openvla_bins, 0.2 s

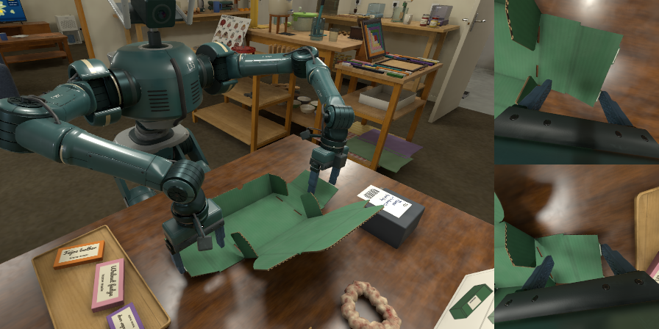R -101 195 636, 5 79 61, -79 40 -47, 91. L 222 60 856, -9 88 46, 77 -23 59, 90. Base. Camera 1314, 2 -84 -54

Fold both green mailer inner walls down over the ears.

136 106 120 139 136 117 209 121 111 111 118 120 141 208 128 128 128
